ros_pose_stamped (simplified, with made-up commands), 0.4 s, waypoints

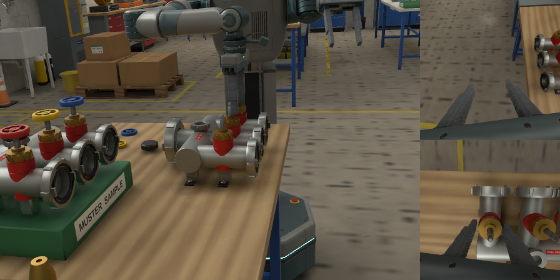R 641 -49 141, 0 -1 -100, 96 -28 0, 58. L 584 278 312, 61 1 -79, 3 -100 0, 70. Base. Camera 1989 -26 513, -94 -8 -33, -6 100 -6
right_pose: {position: {x: 0.6408, y: -0.0488, z: 0.1411}, orientation: {x: 0.801, y: 0.599, z: -0.001, w: 0.002}}
right_gripper: {position: 0.0584}
left_pose: {position: {x: 0.5843, y: 0.2783, z: 0.3119}, orientation: {x: -0.946, y: -0.012, z: -0.324, w: 0.003}}
left_gripper: {position: 0.0697}
base: {forward: 0.0000, left: 0.0000, turn_left: 0.000}

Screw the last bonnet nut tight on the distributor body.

right_pose: {position: {x: 0.6411, y: -0.0488, z: 0.1414}, orientation: {x: 0.396, y: 0.918, z: -0.002, w: 0.000}}
left_pose: {position: {x: 0.5842, y: 0.2782, z: 0.3117}, orientation: {x: -0.946, y: -0.012, z: -0.324, w: 0.003}}
